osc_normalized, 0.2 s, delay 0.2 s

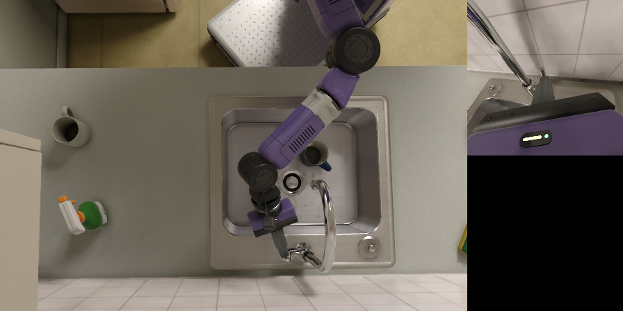R 796 641 1042, 26 77 -58, 95 -33 -1, 0. Camera 808 434 2159, -7 -6 -100, -77 64 1

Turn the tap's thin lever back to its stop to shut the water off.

[-0.020, -0.048, 0.001, 0.007, -0.006, -0.012, 0.27]
